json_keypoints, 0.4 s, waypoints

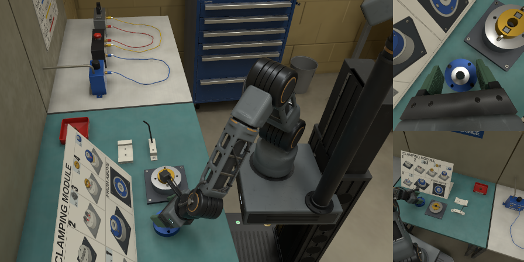R 427 223 65, 55 -38 -75, -57 -82 1, 68. Base. Camera 390 777 903, -5 -73 -68, -100 3 4
{"arm": {"points": [361.7, 268.9, 154.4, 452.1, 259.1, 64.6, 402.1, 186.5, 65.4]}, "base": [0.0, 0.0, 0.000]}

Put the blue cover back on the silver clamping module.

{"arm": {"points": [361.9, 270.3, 149.3, 452.3, 260.0, 59.5, 401.7, 187.7, 60.2]}}
